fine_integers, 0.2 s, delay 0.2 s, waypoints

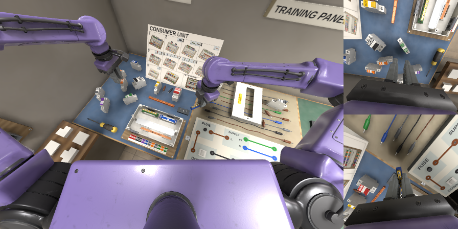R 412 -151 130, 0 -1 -100, -91 -42 0, 12. L 520 261 187, 0 0 -100, -93 36 0, 19. Base. Head 0 64. Camera 112 0 616, 44 0 -90, -1 -100 0
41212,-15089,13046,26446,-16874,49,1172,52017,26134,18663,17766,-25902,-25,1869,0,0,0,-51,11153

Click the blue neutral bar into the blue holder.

40056,-9609,13082,30724,-6654,-21,0,52012,26156,18637,17753,-25920,37,1869,3,0,0,-45,11145
